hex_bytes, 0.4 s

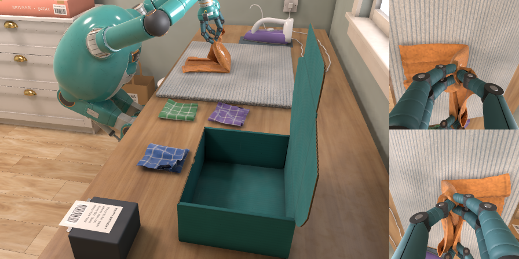R 80 449 1477, 22 97 -2, -97 22 11, 0, tips 0 -7 146, 12 5 146, -12 3 146. L 94 451 1611, 22 97 -3, 97 -22 -12, 0, tips 0 13 145, 12 -4 146, -12 -2 147. Base. Camera 1382, 0 53 85, 100 0 0

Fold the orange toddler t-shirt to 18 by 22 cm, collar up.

800800800800800800FFF800800800800800800800800800800800800800800800FFF8008008008008008008008008007D77F3803
